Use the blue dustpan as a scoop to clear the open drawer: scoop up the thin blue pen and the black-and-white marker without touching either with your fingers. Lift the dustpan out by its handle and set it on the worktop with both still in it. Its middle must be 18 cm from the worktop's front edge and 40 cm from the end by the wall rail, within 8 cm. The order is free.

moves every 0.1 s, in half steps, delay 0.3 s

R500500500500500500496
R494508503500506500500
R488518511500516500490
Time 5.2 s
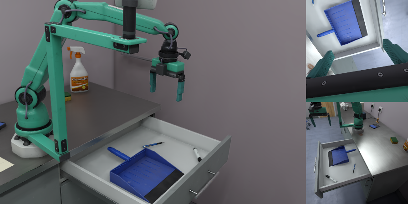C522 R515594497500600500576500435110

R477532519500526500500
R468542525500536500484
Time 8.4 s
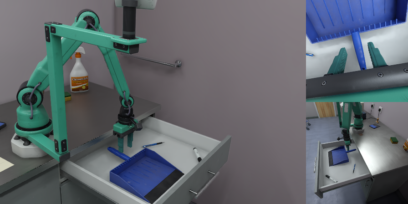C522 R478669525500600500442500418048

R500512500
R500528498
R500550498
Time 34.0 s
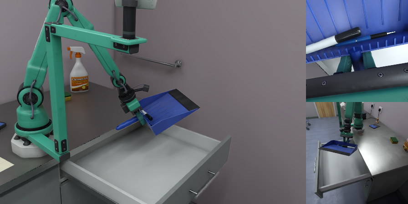C522 R490641538542590516535500406022

R353500549495490527500
R351498550493492526500
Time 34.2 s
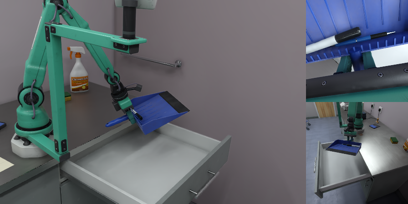C522 R478642541533593516538502407022

R351498550492492524500
R351500551492492522500
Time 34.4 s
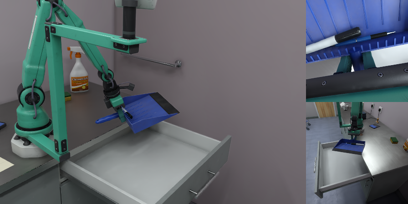C522 R467642545525596515540504408022

R353502551492492520500
R353504551491492518500
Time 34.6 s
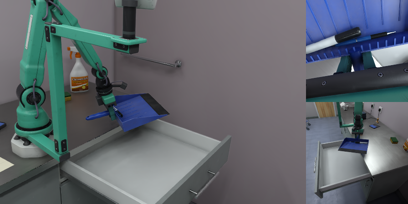C522 R455642549518597514542505409022

R353508549491492514500
R355512549492492512500
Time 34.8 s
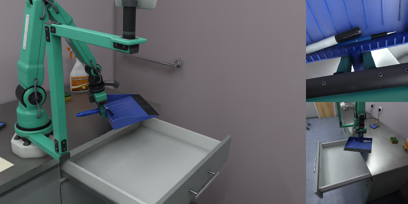C522 R444642553512599512543506410022

R360516544492492510500
R371522539491492508500
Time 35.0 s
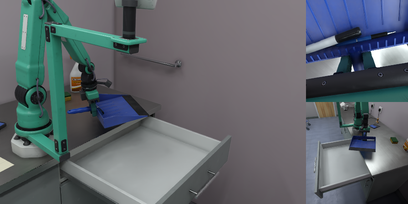C522 R433643556507599509545505411022

R401532527491494504500
R436540517491496504500
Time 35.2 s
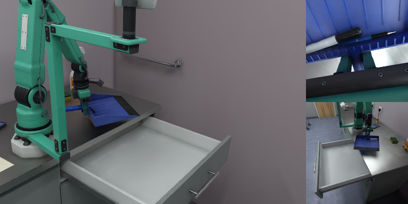C522 R422644560504600507547505412022

R469542506492498502500
R486536503494500501500
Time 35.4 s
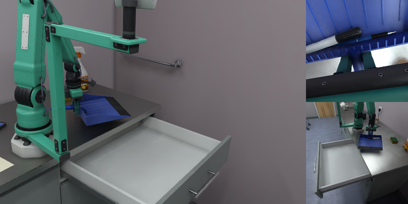C522 R413646562501600504549503413022

R496522501
hold
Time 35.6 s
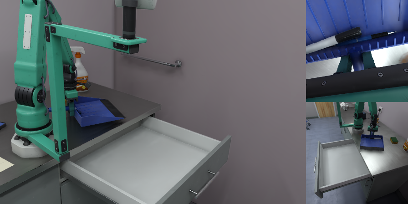C522 R409650563500600501549501413022

hold
hold
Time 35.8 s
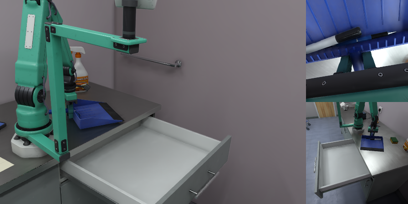C522 R408652563500600500549500413022

R500502500500500500524
hold
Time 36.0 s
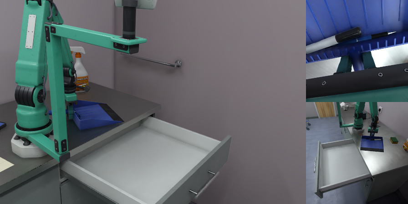C522 R409652563500600500549500413022

hold
hold
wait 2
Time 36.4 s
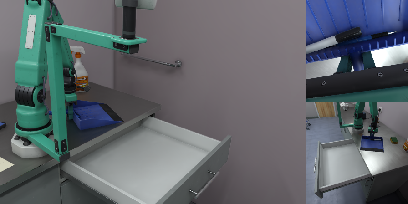C522 R409653563500600500549500413032

R500498500
R498488500
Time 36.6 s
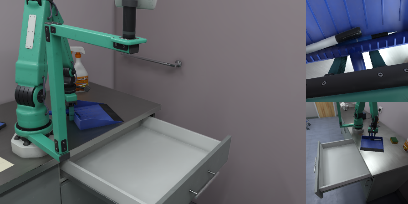C522 R409653563500600500549500413046

R496472499
R496446499
R495424497
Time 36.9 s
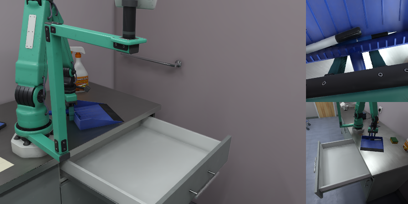C522 R409652563500600500549500413046

R496402499
R498388498
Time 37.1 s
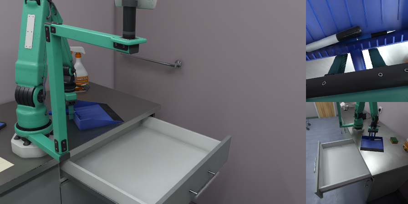C522 R408649563500600500549500413046

R498386498
R500392498
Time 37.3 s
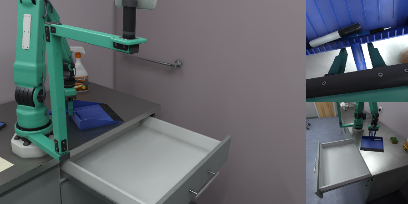C522 R408642563500600500549500413046

R500414498
R500436500
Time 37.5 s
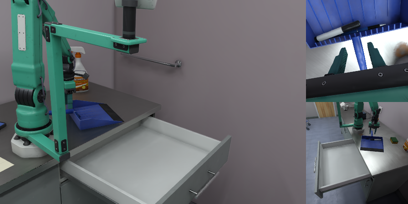C522 R408633563500600501549500413046

R500462500
hold
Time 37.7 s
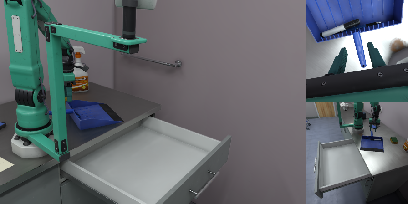C522 R408625563500600501549500413046

hold
R500498500
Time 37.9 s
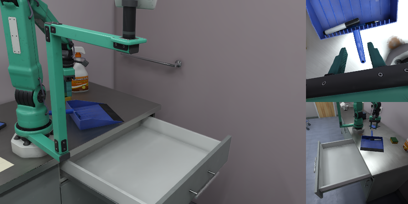C522 R408621563500600500549500413046

hold
hold
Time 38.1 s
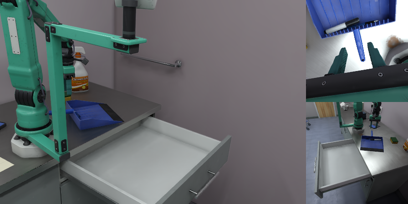C522 R408620563500600500549500413046

hold
hold
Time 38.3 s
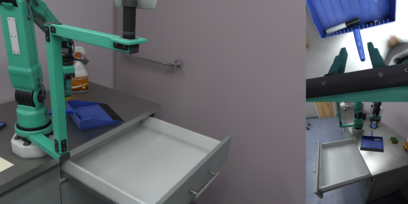C522 R408620563500600500549500413046

hold
hold
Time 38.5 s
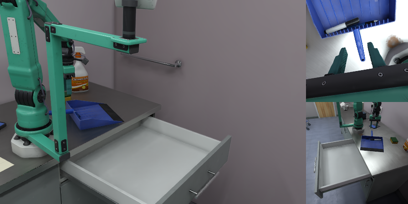C522 R408620563500600500549500413046

hold
hold
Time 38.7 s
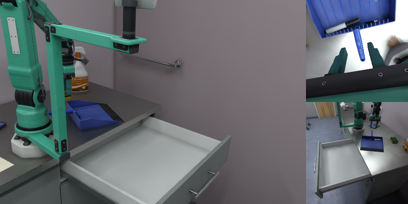C522 R408620563500600500549500413046

hold
hold
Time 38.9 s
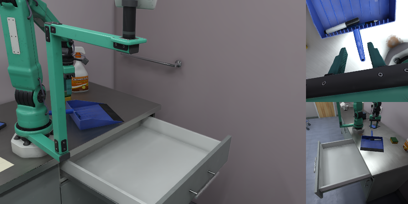C522 R408620563500600500549500413046

done
